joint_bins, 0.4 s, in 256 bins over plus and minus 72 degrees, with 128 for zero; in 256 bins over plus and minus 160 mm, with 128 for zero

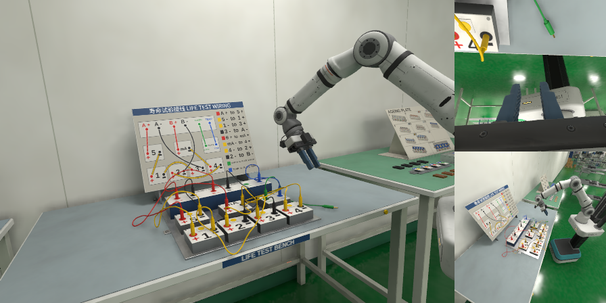R joints 11 41 86 7 90 8, 532 -63 172, -57 22 -79, -35 -94 -1, 26. Torso joints 512. Base. Camera 225 874 421, 58 -79 -19, -81 -58 -7

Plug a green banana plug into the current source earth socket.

126 143 123 109 144 107 61 128 128 128 128
